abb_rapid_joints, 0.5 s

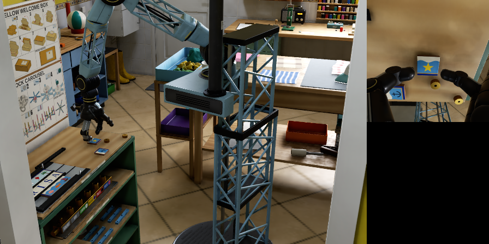R joints -45 52 -17 114 38 19 71, 558 293 44, 1 -2 -100, 29 -96 3, 49, tips 0 -37 158, 30 124 157, 0 35 160, -30 125 157. Torso joints 688. Base. Camera -979 1643 978, 55 -74 -40, -80 -59 -1
MoveAbsJ [-45.2,52.0,-16.9,113.9,37.8,19.4,71.4], vmax, fine, tool0;
g_MoveTo 48.7;
Set_thumb [0.0,-37.1,158.2];
Set_index [30.3,124.4,157.3];
Set_middle [0.0,34.8,160.4];
Set_ring [-30.3,124.7,156.8];
Set_torso [687.6];
Set_base [0.0,0.0,0.0];

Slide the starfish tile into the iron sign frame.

MoveAbsJ [-43.9,54.1,-15.3,113.1,38.5,17.7,70.5], vmax, fine, tool0;
g_MoveTo 41.5;
Set_thumb [0.0,-32.1,158.2];
Set_index [30.3,124.3,157.4];
Set_middle [0.0,29.8,160.4];
Set_ring [-30.3,124.7,156.7];
Set_base [0.0,0.1,0.0];
